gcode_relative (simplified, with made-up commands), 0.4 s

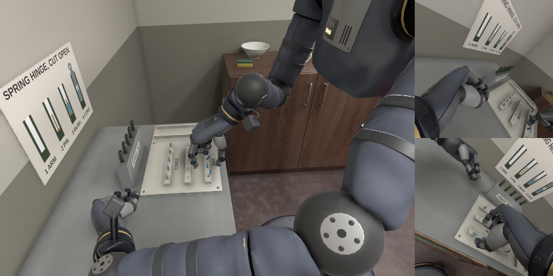R 415 40 61, 1 0 -100, 100 -2 1, 27, tips 15 18 125, 15 77 126, 7 43 74, -10 40 66, -21 39 60. L 592 139 68, -37 -86 -34, -92 40 0, 0, tips 14 -39 123, 22 -48 125, 4 -49 125, -12 -51 122, -28 -53 110. Base. Camera 436 547 499, -4 -81 -58, -100 7 -3

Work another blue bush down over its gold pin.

T1 G91 G1 X-1.6 Y-0.5 Z-1.1 A-0.1 B-0.7 C-0.2 S4.9
T1 M100 (thumb) -0.1 9.4 0.1
T1 M100 (index) 0.0 -11.7 0.1
